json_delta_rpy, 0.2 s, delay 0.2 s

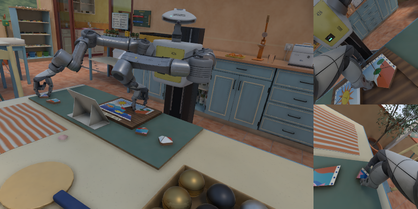R 745 -412 27, 2 -1 -100, 84 -54 2, 15, tips 15 28 134, 17 73 136, 6 47 80, -11 44 71. L 491 82 38, -7 0 -100, 99 -10 -7, 39, tips 11 -6 134, 16 -74 135, 7 -48 68, -11 -47 60. Base. Camera 1250 690 444, -77 -52 -37, -58 81 8

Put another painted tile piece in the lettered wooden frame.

{"right": {"position": {"x": 0.3, "y": -0.2, "z": 5.3}, "grip": 0.01, "thumb": {"thumb_x": 0.0, "thumb_y": 1.4, "thumb_z": -0.2}, "middle": {"middle_x": 0.0, "middle_y": 0.1, "middle_z": -1.4}, "ring": {"ring_x": 0.0, "ring_y": 0.5, "ring_z": -1.5}}, "left": {"position": {"x": 0.5, "y": -0.2, "z": 3.1}, "grip": 0.48, "thumb": {"thumb_x": 1.5, "thumb_y": -3.7, "thumb_z": 0.1}, "index": {"index_x": 0.5, "index_y": -4.9, "index_z": 0.2}, "middle": {"middle_x": -1.0, "middle_y": -0.4, "middle_z": 3.4}, "ring": {"ring_x": 0.0, "ring_y": 0.9, "ring_z": 3.5}}}
